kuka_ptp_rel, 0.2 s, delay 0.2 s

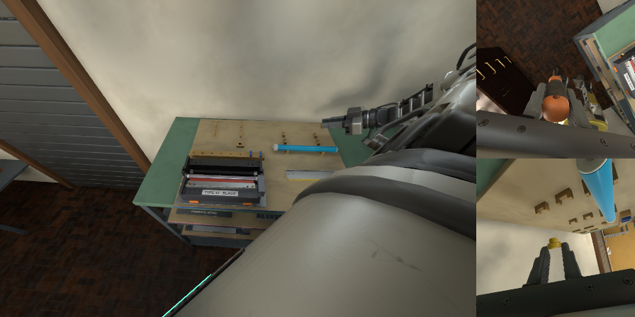R joints 2 99 -76 65 46 66 -140, 290 -629 96, 81 32 -49, -38 92 -2, 20. L joints 122 61 -88 116 -62 110 -120, 336 250 370, 0 0 -100, 1 -100 0, 33. Torso joints 474. Base. Head -38 51. Camera 100 -46 501, 50 -38 -78, -61 -79 0

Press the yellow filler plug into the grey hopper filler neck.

R: PTP_REL {A1 2.03, A2 8.20, A3 3.50, A4 17.60, A5 2.90, A6 -16.47, A7 -6.98}
R: GRIP(0.0)
L: PTP_REL {A1 0.04, A2 0.02, A3 0.03, A4 0.06, A5 0.05, A6 0.01, A7 0.06}
L: GRIP(0.3)
